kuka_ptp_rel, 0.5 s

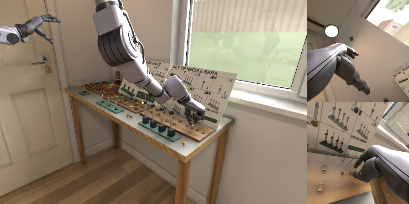R joints -16 20 68 -27 -34 84, 318 -517 52, 5 -2 -100, 59 -80 5, 2, tips 15 34 124, 21 59 126, 5 43 74, -11 40 66, -27 38 59. L joints -58 15 135 1 28 -1, 288 257 449, 92 -15 -37, -34 20 -92, 96, tips 15 12 123, 26 -105 124, 5 -106 125, -16 -106 122, -40 -102 103. Torso joints 771. Base. Camera -446 -621 434, 87 35 -35, 38 -92 1

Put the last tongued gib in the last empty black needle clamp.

R: PTP_REL {A1 1.49, A2 -0.75, A3 -4.31, A4 -2.88, A5 2.63, A6 2.33}
R: GRIP(1.6)
L: PTP_REL {A1 -0.03, A2 -0.03, A3 -0.02, A4 -0.06, A5 0.03, A6 0.04}
